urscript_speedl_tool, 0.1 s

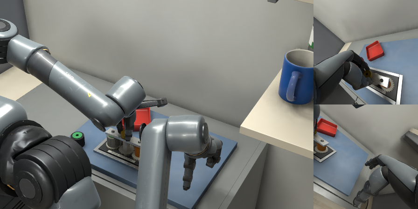R 109 765 789, 0 100 0, 52 0 86, 96, tips 17 -13 122, 29 106 123, 6 107 125, -13 40 67. L -77 782 953, 1 100 1, 30 0 -95, 21, tips 17 -26 124, 25 -64 126, 6 -62 124, -14 -42 56. Camera 885, 1 59 81, 100 -1 0

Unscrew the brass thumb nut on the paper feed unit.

speedl(in_tool([0.000, 0.000, 0.000, 0.00, 0.00, 0.00]), a=5) # right
rq_move(0) # right
set_thumb([0.000, 0.000, 0.000]) # right
set_index([0.000, 0.000, 0.000]) # right
set_middle([0.000, 0.000, 0.000]) # right
set_ring([0.000, 0.000, 0.000]) # right
speedl(in_tool([0.001, -0.006, -0.006, -0.01, 0.00, 1.13]), a=5) # left
rq_move(196) # left
set_thumb([0.000, 0.000, 0.000]) # left
set_index([0.000, -0.015, 0.002]) # left
set_middle([0.000, -0.012, 0.001]) # left
set_ring([0.000, 0.000, 0.000]) # left
